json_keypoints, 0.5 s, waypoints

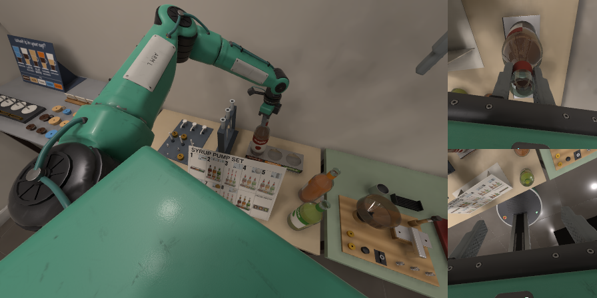R 486 -126 710, 0 0 -100, 0 -100 0, 110. L 676 197 284, 0 0 -100, 100 3 0, 28. Base. Head 35 54. Camera 118 43 831, 47 33 -82, 57 -82 0
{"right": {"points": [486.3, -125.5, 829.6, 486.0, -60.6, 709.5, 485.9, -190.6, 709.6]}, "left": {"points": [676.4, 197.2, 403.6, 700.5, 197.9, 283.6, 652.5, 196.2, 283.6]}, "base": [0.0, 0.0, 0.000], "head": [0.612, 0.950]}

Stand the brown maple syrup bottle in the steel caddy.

{"right": {"points": [486.0, -125.8, 829.7, 485.7, -60.9, 709.7, 485.7, -190.9, 709.7]}, "left": {"points": [676.8, 196.7, 386.1, 686.6, 195.4, 266.1, 666.5, 194.7, 266.1]}, "base": [-0.1, 0.0, 0.000]}
